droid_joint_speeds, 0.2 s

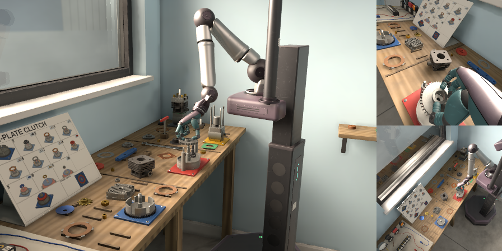R joints -28 49 28 134 0 -37 4, 218 355 125, -28 26 -92, 71 70 -2, 17, tips 17 24 107, 17 68 108, 6 45 62, -10 43 56, -22 42 51. Torso joints 814. Base. Camera -674 1647 618, 55 -79 -26, -82 -57 1

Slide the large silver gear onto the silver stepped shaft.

[-0.04, 0.04, -0.03, -0.02, 0.05, -0.02, -0.01, 0.98, 0.000, 0.000, 0.000, 0.000, 0.000, 0.000, 0.000, 0.000, 0.000, 0.000, 0.000, 0.000, 0.000, 0.000, 0.000, 0.000, 0.000, 0.000, 0.00]
